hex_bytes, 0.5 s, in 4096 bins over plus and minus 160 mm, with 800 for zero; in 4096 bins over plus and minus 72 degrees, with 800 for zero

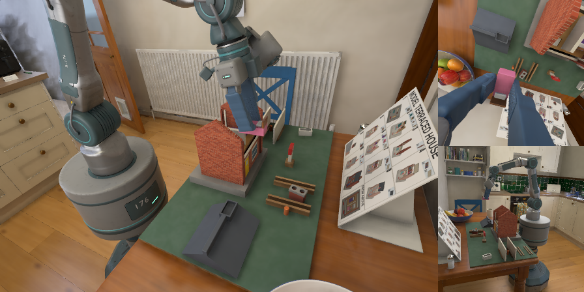R 54 264 469, 22 97 -11, 43 0 90, 29. Base. Camera 1341, -5 57 82, 100 9 0

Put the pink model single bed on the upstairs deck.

BCAAD6638930809CB8C6C800800800
